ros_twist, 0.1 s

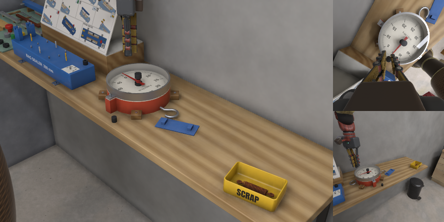R 715 -27 142, -2 0 -100, -86 -51 1, 14. Camera -236 -845 723, 68 48 -55, 58 -82 0

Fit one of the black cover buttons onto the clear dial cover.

twist: {linear: {x: 0.150, y: -0.163, z: -0.008}, angular: {x: 0.00, y: 0.00, z: 0.79}}
gripper: {position: 0.000}
